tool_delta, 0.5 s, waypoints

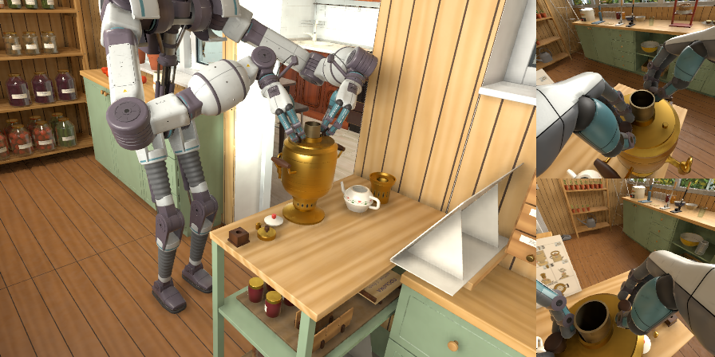R 112 398 1167, 50 87 -3, -7 0 -100, 20, tips 22 37 153, 33 77 154, 9 77 155. L 209 398 1244, -44 90 -1, -3 0 100, 19, tips 22 -37 153, 34 -75 155, 8 -78 154. Base. Camera 708, 2 43 90, 100 -5 0

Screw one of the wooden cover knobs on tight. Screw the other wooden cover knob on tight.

R500502501524500457507t500497500i500503500m500504500 L501502500523500452507t500504500i500496500m500497500 B500500500
